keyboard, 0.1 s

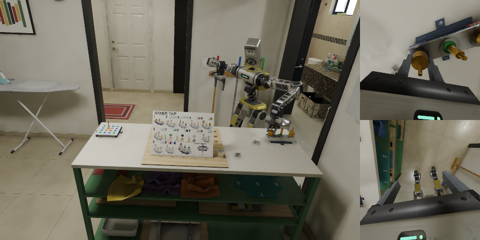R 379 665 2052, 0 100 0, -43 0 90, 110. L 728 849 1570, 0 100 0, 83 0 -56, 40. Base. Camera 927, 1 44 90, 100 -3 0

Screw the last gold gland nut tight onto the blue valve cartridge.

L> x10
